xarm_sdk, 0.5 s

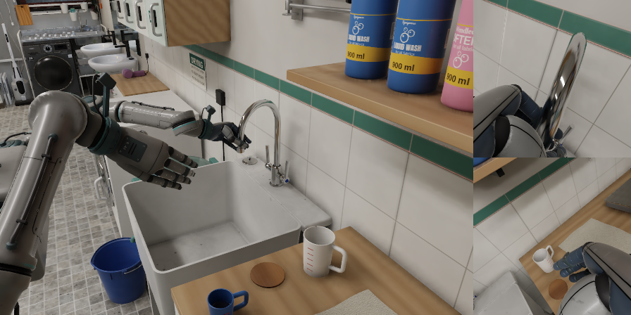R 425 -223 1275, 46 69 -56, 67 -68 -30, 93, tips 15 -10 122, 21 103 119, 4 105 123, -13 105 119, -28 101 98. L 746 141 1096, 66 -50 -56, -60 -80 1, 6, tips 15 -35 121, 21 -58 122, 4 -55 123, -13 -62 120, -29 -56 107. Camera 310 -896 1593, 32 84 -44, 93 -37 -3
right.set_servo_cartesian([425.0, -223.3, 1275.3, -151.5, -50.7, 21.6])
right.set_gripper_position(850)
right.move_thumb(14.8, -9.7, 122.0)
right.move_index(21.3, 103.4, 119.1)
right.move_middle(3.9, 105.1, 122.9)
right.move_ring(-12.6, 105.4, 119.5)
right.move_little(-28.4, 101.5, 98.4)
left.set_servo_cartesian([745.8, 140.8, 1096.2, 179.2, -55.8, -36.1])
left.set_gripper_position(54)
left.move_thumb(15.1, -35.4, 120.9)
left.move_index(21.0, -57.6, 121.8)
left.move_middle(3.8, -55.0, 123.0)
left.move_ring(-13.0, -62.4, 120.0)
left.move_little(-28.5, -55.7, 107.4)

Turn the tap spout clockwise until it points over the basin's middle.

right.set_servo_cartesian([422.6, -224.0, 1276.0, -151.6, -50.8, 21.6])
left.set_servo_cartesian([723.1, 199.5, 1098.8, 179.4, -55.9, -42.2])
left.set_gripper_position(130)
left.move_thumb(15.5, -33.4, 121.5)
left.move_index(21.0, -62.2, 122.8)
left.move_middle(3.8, -62.4, 123.3)
left.move_ring(-11.8, -61.7, 118.8)
left.move_little(-28.5, -65.2, 108.1)
